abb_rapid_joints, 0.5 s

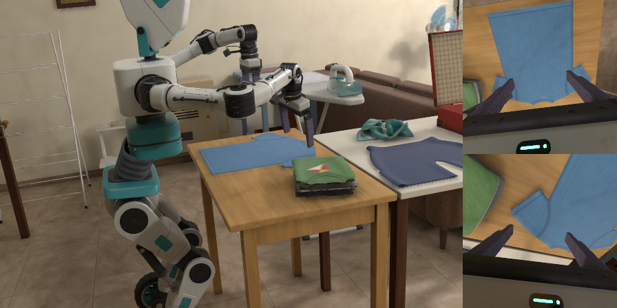R joints 85 47 -80 92 90 -79 30, 547 -197 103, 18 24 -95, -27 94 19, 128. L joints 110 11 -89 84 109 -96 74, 441 1 215, 0 0 -100, 0 100 0, 128. Torso joints 285. Base. Camera -39 -1706 582, 20 93 -31, 97 -24 -9
T_ROB_R: MoveAbsJ [85.5,47.2,-80.0,92.3,90.0,-79.3,29.8], vmax, fine, tool0;
T_ROB_R: g_MoveTo 128.0;
T_ROB_L: MoveAbsJ [109.7,11.1,-89.3,83.8,108.9,-96.4,73.9], vmax, fine, tool0;
T_ROB_L: g_MoveTo 128.0;
Set_torso [284.7];
Set_base [0.0,0.0,0.0];

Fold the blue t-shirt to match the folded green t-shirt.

T_ROB_R: MoveAbsJ [93.8,44.4,-86.8,88.5,93.7,-88.0,55.1], vmax, fine, tool0;
T_ROB_L: MoveAbsJ [110.1,11.0,-89.0,83.3,109.2,-96.9,73.8], vmax, fine, tool0;
Set_torso [280.2];
